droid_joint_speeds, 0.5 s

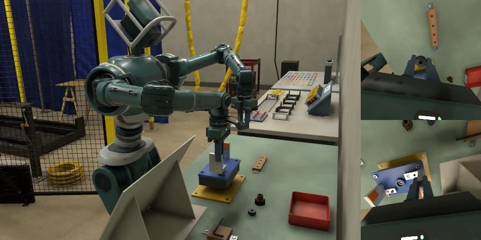R joints 94 30 -102 109 -90 79 -101, 406 -83 981, 0 0 -100, -1 -100 0, 11. L joints 113 52 -119 115 98 -74 121, 412 228 1013, 0 -1 -100, 89 -45 0, 25. Torso joints 454. Base. Camera 755 -1127 1434, -41 87 -27, 91 42 -3

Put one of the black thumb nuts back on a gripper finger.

[-0.04, 0.00, -0.03, -0.01, -0.05, -0.04, 0.00, 1.00, 0.00, 0.00, 0.00, 0.00, 0.00, 0.00, 0.00, 1.00, 0.000, 0.000, 0.000, 0.000]
